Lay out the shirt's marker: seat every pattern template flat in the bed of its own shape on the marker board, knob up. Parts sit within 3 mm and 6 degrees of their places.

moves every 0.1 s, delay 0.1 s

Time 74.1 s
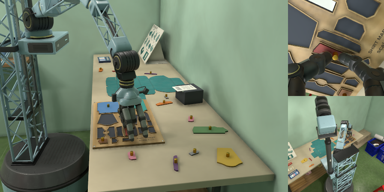C521 R487635526500600500549500413011t500480675i530599675m500515678r470595676e432497602

R502491505i500515490m500511500r500518489
R505489510t500494500i500515490m500507500r500519488
R511488520t500499500i500514489r500517488
R517489531i500511492r500512491
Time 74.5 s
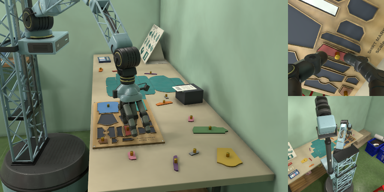C521 R489631530500600500548500412030t500472676i530617663m500525678r470616663e433493605

R524492545i500507494r500508494
R528496553i500504497
R531498557
R531499558500501501500
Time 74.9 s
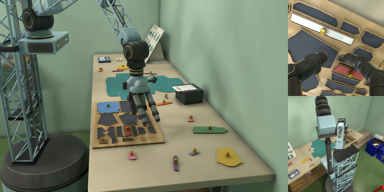C521 R499628550500600500548499413030t500472676i530625657m500525678r470625657e439486617

R531499558
R531500558
R531500557501501500500
R531500557
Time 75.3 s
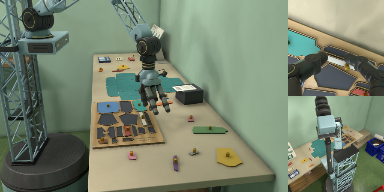C521 R512628574500600500547500412030t500472676i530625657m500525678r470624657e446483632

R531500557
R531501557
R528503552
R524505546500501500500
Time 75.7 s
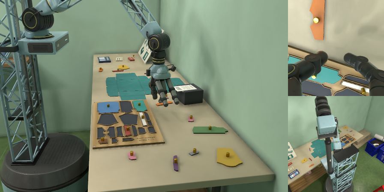C521 R524629597500600500547500412030t500472676i530625657m500525678r470624657e452483645

R518506534
R513506525
R507505514
R504503507
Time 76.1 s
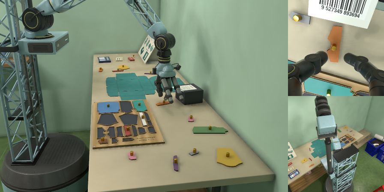C521 R529631607499600500546500411030t500472676i530625657m500525678r470624657e455485651

hold
hold
hold
R500506501t500503500m500497500
R500511501t500504500m500495500
